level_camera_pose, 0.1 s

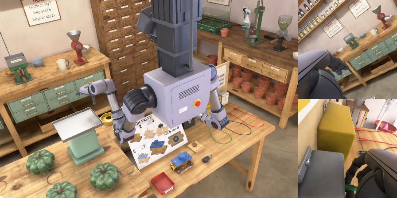R 302 1238 1597, -14 94 30, 98 8 20, 0, tips 10 36 107, 22 58 110, 5 46 63, -12 43 56, -28 40 50. L -454 845 1350, -25 93 25, 68 36 -64, 96, tips 15 12 123, 26 -105 124, 5 -106 125, -16 -106 122, -40 -102 103. Base. Camera 2066, -4 55 83, 100 8 0
R576810649486594530598508520000t500500500i500500500m500500500r500500500l500500500 L387711587475593525568536436096t500500500i500500500m500500500r500500500l500500500 B500500500

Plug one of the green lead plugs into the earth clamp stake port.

R576809649486594530598508520001t500499500i500500499l500499501 L386711587
